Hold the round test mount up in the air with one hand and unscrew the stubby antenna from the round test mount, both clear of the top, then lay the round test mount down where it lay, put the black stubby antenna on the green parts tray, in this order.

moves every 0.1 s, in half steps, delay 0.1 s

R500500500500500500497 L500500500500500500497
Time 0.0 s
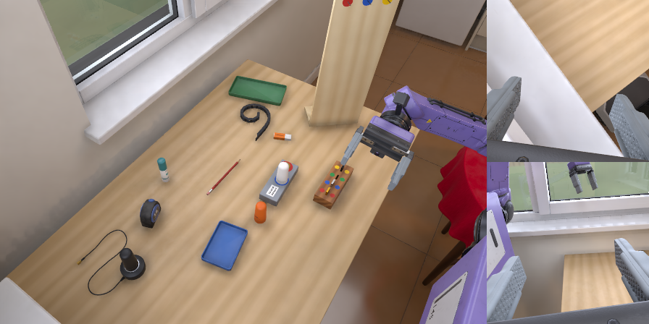C551 R563648367447507416415489552094e670673399 L468655259493590543598499519094e550594264

R496504500502500498500 L493504508
R490512499504502496496 L485508519502500498493
R486518499508502495500 L474514534502502496500
R482522499509502493496 L465520546504502494497
R476530500513504491500 L452528561504502494500e451516509
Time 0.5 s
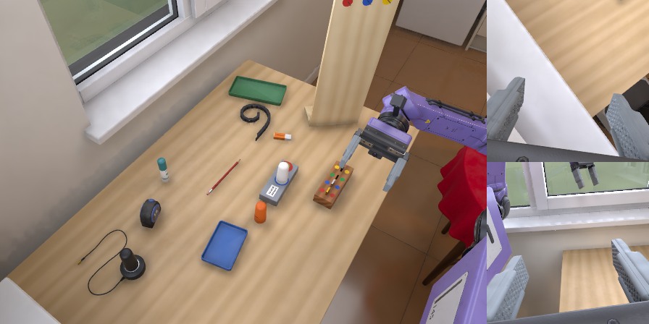C551 R561651367446512416416489553084e669671400 L464657264495590544598497518084e546595264

R466540500517506487497 L439534580507502492500e439524512
R456552501523508481500 L430542596509502493500e429532513
R446562502528510478497 L425548605510500493500e423538513
R438566502530512474500 L425552609512500495500e423544515
R432568502530514474497 L427552611512498495500e425550515
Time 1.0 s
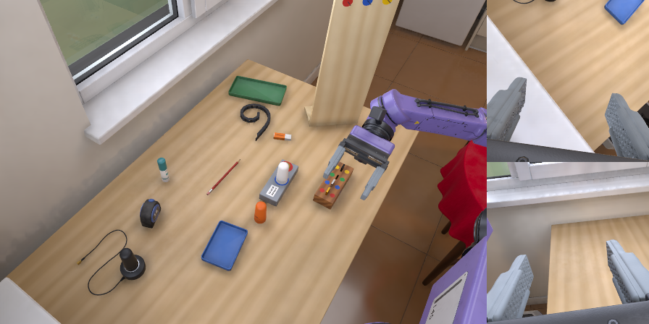C551 R550663367445534424418492556078e663660404 L449666286501587549598489516084e530603267

R428564501530518472500 L432554614514498497500e429556517
R422560503528522472497 L434558616516496499500e435562520
R418550503526524474500 L438562618520494501500e442566522
R414540500522528475496 L444564619522492505500
R410528498517530479500 L450566619526490508500
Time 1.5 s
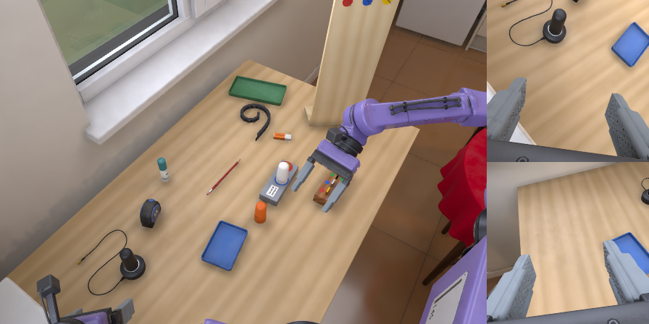C551 R532676367445560442426497567068e646639407 L434680312501580560597486517084e515617271

R406518496511532485497 L458570620527486512500
R406514494507530488500 L468574618533480518500e489552539
R406512494502530494497 L478580617537474522500e505544546
R414512492500526498500 L491580606538470527500e513536547
R424512493500524500497 L502578588538468529500
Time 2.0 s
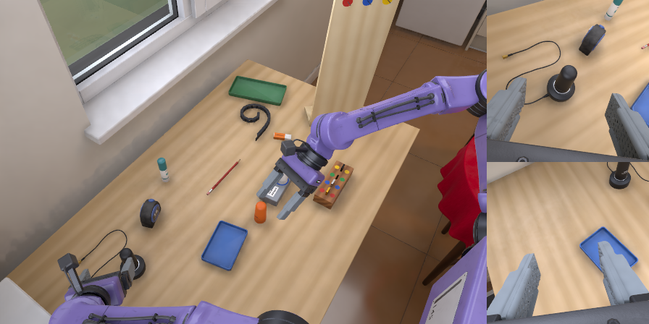C551 R511680366440568458442499582062e625623402 L427697339482561577595492529084e512629279

R438510494500518502500 L508574565532470528500e501520516
R452508495498514502497 L511568543525476522500e490520501
R464506494498510502500e467484480 L508554527515484513500e484520497
R474504496498508502500 L505542516508492507500e484522495
R484504499 L501524510e488514495
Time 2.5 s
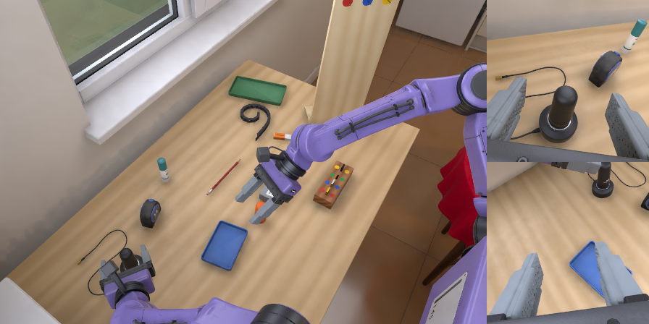C551 R500682364436568464451500587056e614618397 L429711349461543581590500543084e511634281

L502512504
hold
hold
hold
hold
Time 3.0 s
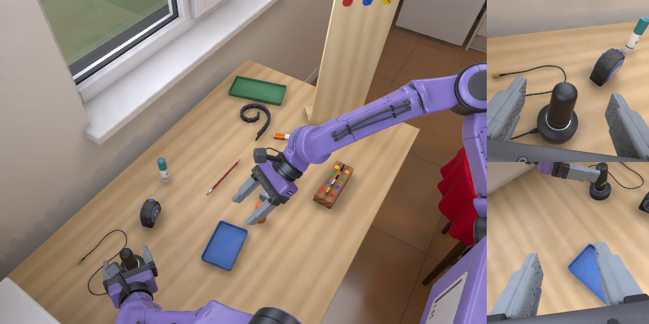C551 R499683364435567465452500588056e613618397 L429713350461543582590500543084e510635281

L498508502
L496518506
L493540512
L491558517
L489574521502498500500
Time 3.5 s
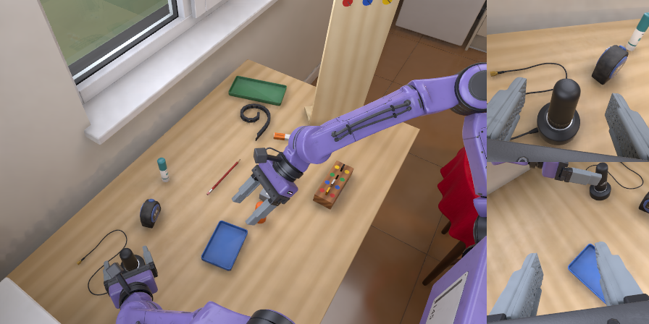C551 R499683364435567465452500588056e613618397 L428719352461543582590500543084e508641281

L486580525e487584509
L489574521
L491560517
L493542514
L495528510
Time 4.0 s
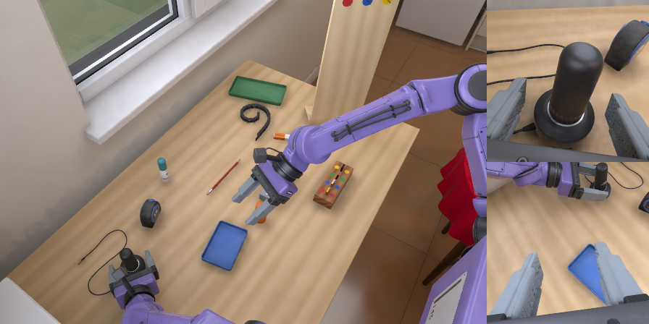C551 R499683364435567465452500588056e614618397 L425734357460542582590500544084e505658282

L498516504
hold
L500500500
L500498500500500500460
L500500500500500500460
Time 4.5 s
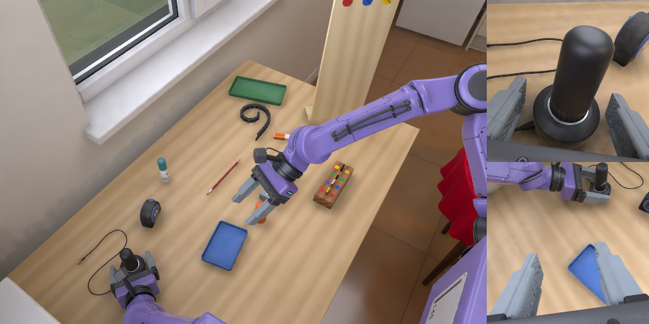C551 R499683364435567465452500588056e614618397 L425736357460542582590500544072e505660282

L500500500500500500460
L500500500500500500490
L500500500500500500490
L500500500500500500490
hold
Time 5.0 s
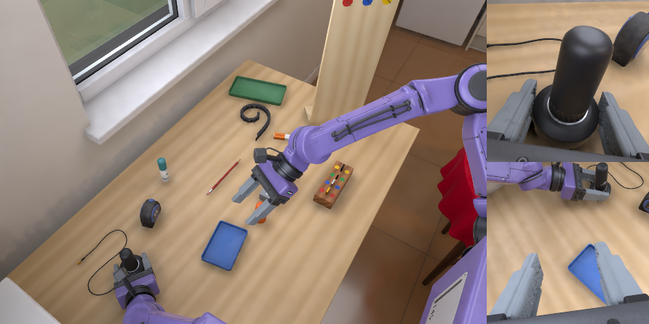C551 R499683364435567465452500588056e614618397 L425736357460542582590500544064e505660282

hold
hold
hold
R494502500500502500500 L500494500
R486504497500504500500 L498486498500500502500
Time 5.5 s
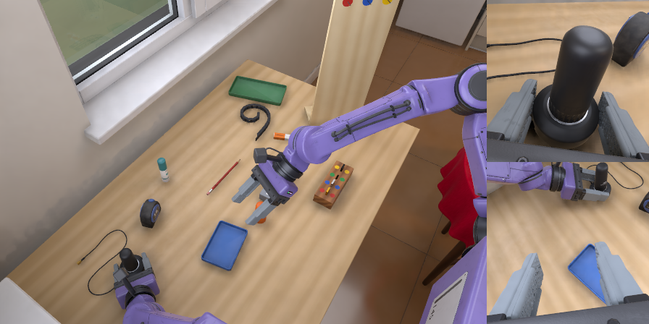C551 R499683364435567465452500588056e613618396 L425736357460542582590500544064e505660282

R472508496500508502500 L496472496498502504500
R460512493500510504500 L494460494495506510500
R446518492498514506500e446490470 L498454494488512523500
R433522490498516506500e432496466 L504452494483518541500
R417530489497520508500e420504461 L510458497476524555500e510454505
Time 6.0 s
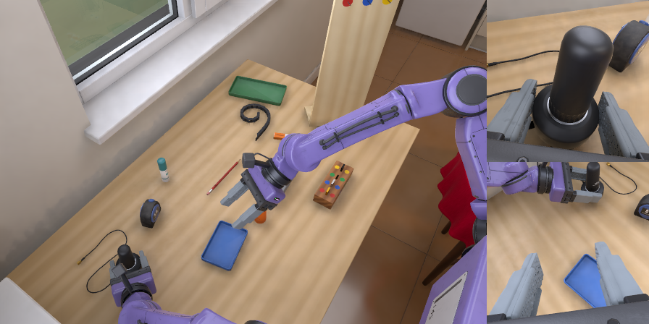C551 R489686363431565470460500592056e603617391 L424728356460542581591515538064e506653283

R409536488497522510500e413514456 L516462497472528562500e504454494
R403540488495522514500e411522452 L520466499470530568500e503454490
R405542488497522516500e413532454 L526468500469532572500e508456495
R413540488497520516500e423538459 L532468504469530570500e510456497
R423538487497516514500 L536468506472528564500e510458495
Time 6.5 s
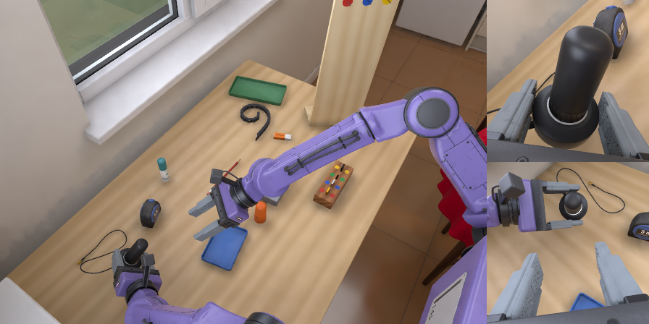C551 R467695360421558480475500597056e584623382 L429721356457539581575566508064e508643282

R439532490 L534470508477522549500e512462497
R450526491500506506500 L528476508486516531500e512472499
R466516494 L518484505493508516500e506484500
R478512497 Le502492498
L502496500
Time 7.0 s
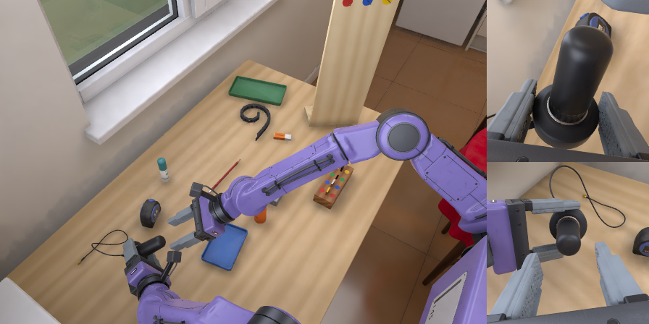C551 R457701359418555483480500598056e575630377 L434716357457537582556582492064e510637282

hold
hold
hold
hold
R490506497496502500500
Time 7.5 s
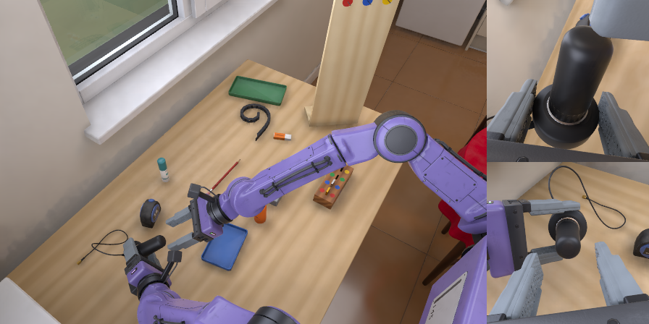C551 R456702359418554484480499598056e574631377 L434716357457537582556582492064e510637282

R478514495490504499500
R461528489486508499500
R449536487484510497500
R449534487488506499500
R463524490
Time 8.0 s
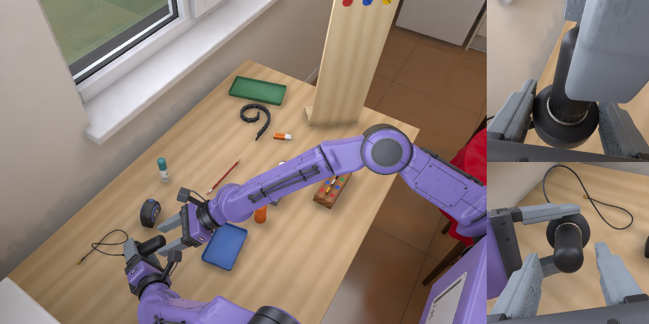C551 R447708356418554482485509598056e568641374 L434716357457538582556582492064e510637282

R480512497
hold
hold
R502498498500500500460
R500500498500500500460
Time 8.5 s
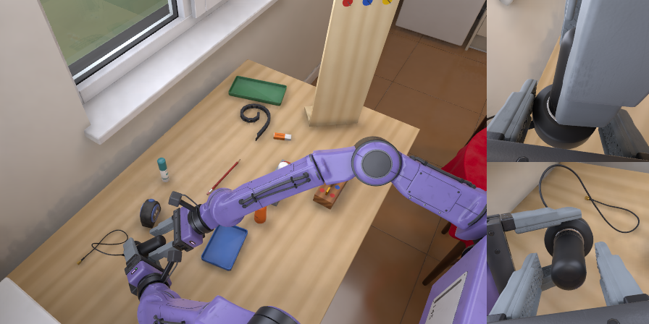C551 R445709356417554482485510598041e566645373 L434716357457537582556582492064e510637282

R500498500500500500460
R500498500500500500490 L502498500500500502500
R502498500500500500490
R502498500500500500490
hold
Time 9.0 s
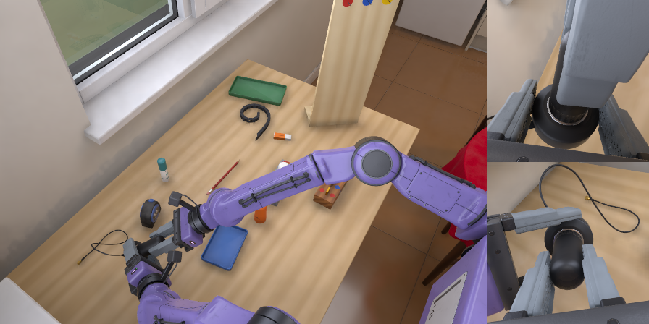C551 R445709356417554482485510598032e567645373 L434716357456537582556582492064e510637282

L500498500
hold
hold
R500500498
hold
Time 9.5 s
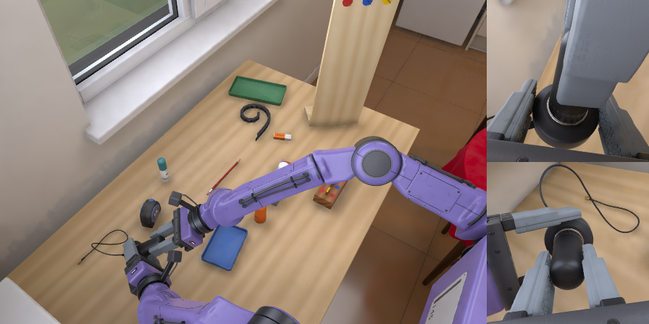C551 R445709356417554482485510598032e567645373 L434716357456537582556582492064e510637282

hold
hold
hold
hold
R502498498
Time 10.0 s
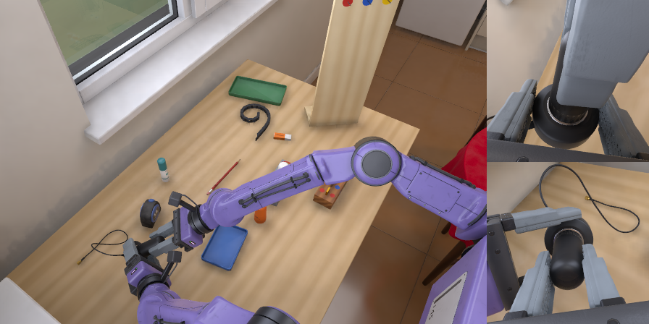C551 R445709356417554482485510598032e566645373 L434716357456537582556582492064e510637282

hold
hold
R502498498540476509500
R502498498577450517500
R502498498607430521500
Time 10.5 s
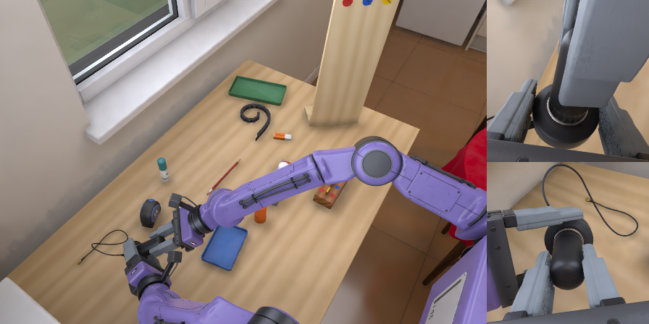C551 R445709356417554483473489595032e567645373 L434716357456536582556583493064e510637282

R502498498611426523500
R502498500611426523500
R502498500609428525500
R502496500609428525500
R502496498609428525500
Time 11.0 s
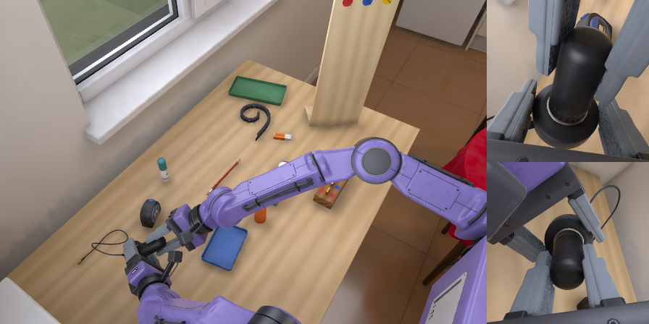C551 R445709356418554483443422524032e567647375 L434716357456537582555583492064e510637282

R502496498609428525500
R504496498609426525500
R504496498609426525500
R504496498609426525500
R504496498607426525500
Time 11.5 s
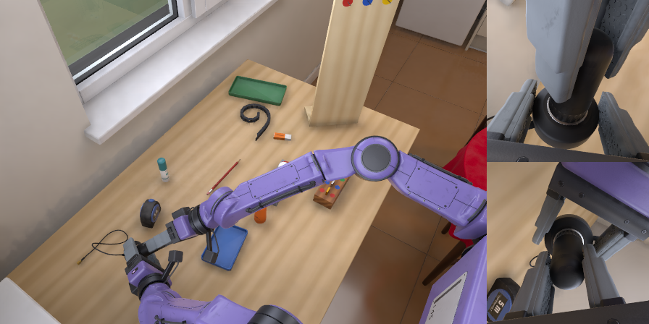C551 R445709356418555484472437428032e568650378 L434716357456537582555583492064e510636282

R504496498607426525500
R504496496607426525500
R504496496609426525500e509526519
R504496496609426523500
R504496496609424523500
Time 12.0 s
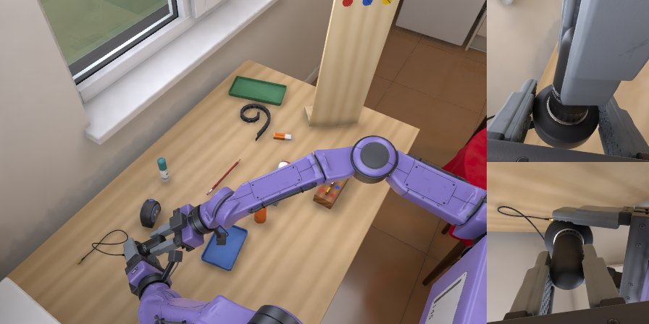C551 R445709356417554484529517406032e570655381 L434716357456537582556583492064e510636282

R504496496607424523500
R504496496607426523500
R504496496609426523500
R504496496609426523500e503516508
R504498496609426521500
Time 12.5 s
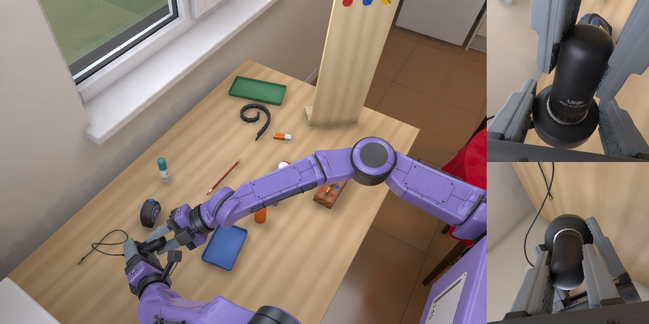C551 R445709356417553483556581481032e570658382 L434716357456538582557582493064e510636282

R506498496609428521500
R506498496609428521500
R504498496611428521500
R504498496611428521500e502510504
R504498498611428521500
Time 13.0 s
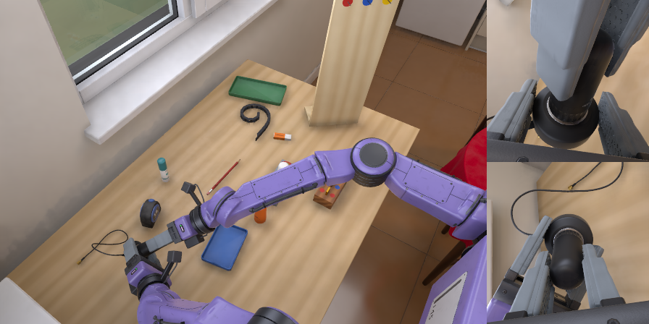C551 R445709356417553483524562575032e571660383 L435716357457537582557582493064e510637281

R504498498611428521500
R504498498605432521500
R504496498571452515500
hold
R502496498508494501500
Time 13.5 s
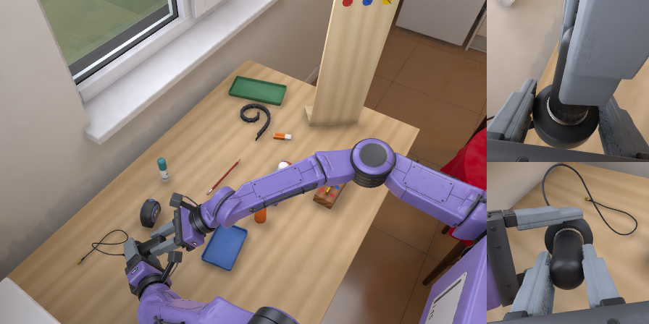C551 R445709356417554482480501598032e571660383 L435716357457537582556582492064e510637282

hold
R502498498500500500500
hold
hold
R504498498498500500513
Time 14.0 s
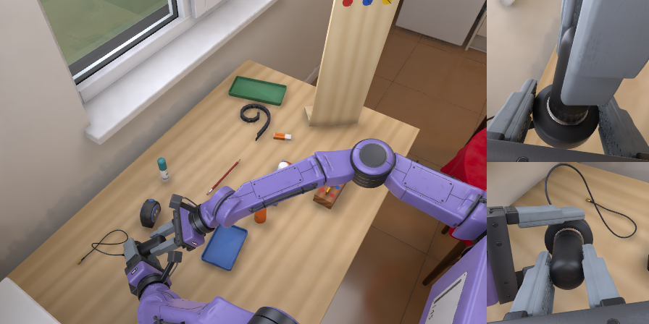C551 R445709356417554482479500598032e571660383 L435716357457537582556582492064e510637282

hold
hold
hold
R500500500494506498500
R498500500460526491500e496506498
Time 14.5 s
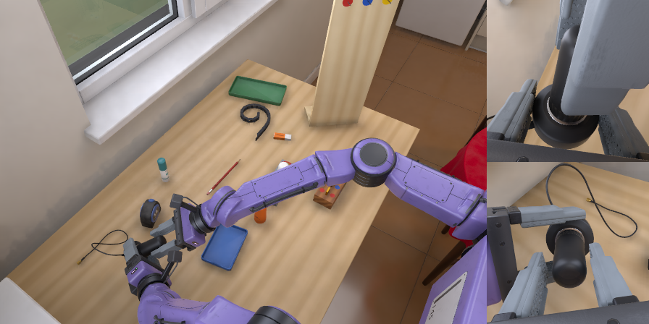C551 R446709356418554482480502598045e571660383 L434717357456537582556583492064e510637282

R496500498425550483500
R498502498399566479500
R500500498391572477500e496500498
R502500500389572477500
R502498502389572477500
